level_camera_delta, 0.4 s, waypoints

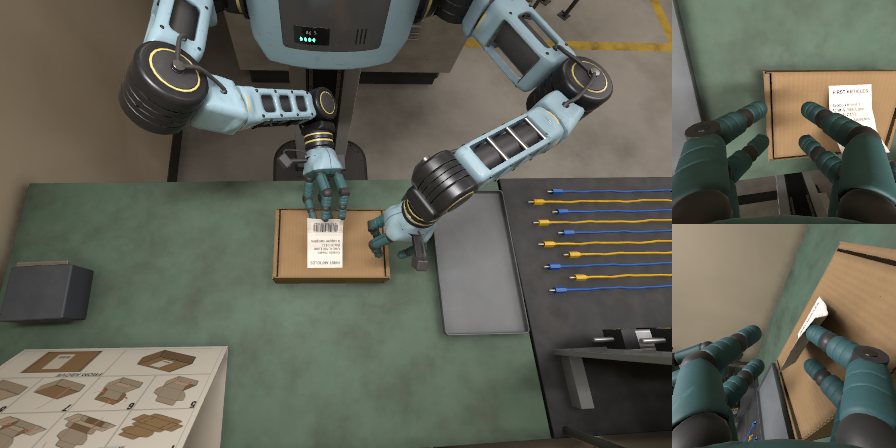R 23 645 233, 13 32 -94, -40 88 24, 40, tips 19 -28 131, 19 28 131, -19 28 131, -19 -28 131. L 146 622 166, -13 98 -14, -99 -13 0, 30, tips 19 23 131, 19 -23 131, -19 -23 131, -19 23 131. Base. Camera 795, 6 95 31, 100 -6 0

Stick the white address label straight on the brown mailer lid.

R500523511500500500501i500500499r500500500 L500500500500500500501t500500501i500500500m500500500r500500501
